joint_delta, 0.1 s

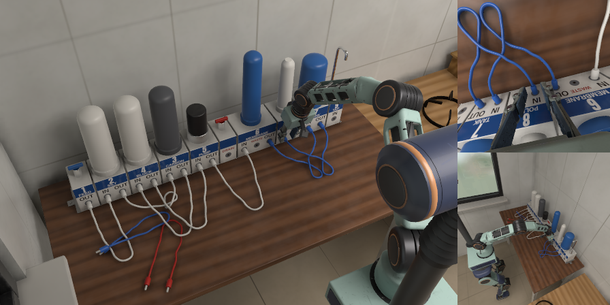R joints 25 58 32 78 -42 36 20, 710 -59 76, 32 0 -95, -2 100 -1, 37. Torso joints 406. Base. Camera -316 605 1298, 62 -26 -74, -39 -92 -1

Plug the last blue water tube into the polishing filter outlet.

R537432517601490479528500 B500500500
